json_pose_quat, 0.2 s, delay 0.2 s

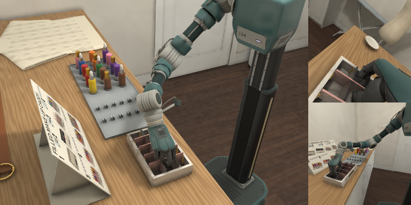R 580 76 54, 0 5 -100, 25 97 5, 14, tips 15 33 125, 24 62 126, 6 61 125, -10 41 66, -21 40 59. Base. Camera 1141 661 913, -52 -61 -60, -77 64 2
{"arm": {"position": [0.580, 0.076, 0.054], "rotation": [0.004, -0.127, -0.992, -0.024], "gripper": 0.014, "thumb": [0.015, 0.033, 0.125], "index": [0.024, 0.062, 0.126], "middle": [0.006, 0.061, 0.125], "ring": [-0.010, 0.041, 0.066], "little": [-0.021, 0.040, 0.059]}, "base": [0.000, 0.000, 0.000]}

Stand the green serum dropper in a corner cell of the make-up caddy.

{"arm": {"position": [0.576, 0.060, 0.112], "rotation": [0.003, -0.169, -0.985, -0.024], "middle": [0.006, 0.062, 0.125]}}
